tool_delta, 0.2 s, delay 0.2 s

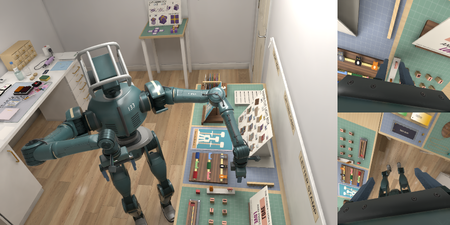R -323 876 664, 0 100 0, -93 0 -38, 110. L 212 1166 791, -1 100 1, -9 1 -100, 30. Base. Camera 1283, -9 65 76, 99 13 0

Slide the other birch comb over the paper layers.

R500500500 L557477541500500508500 B500500500
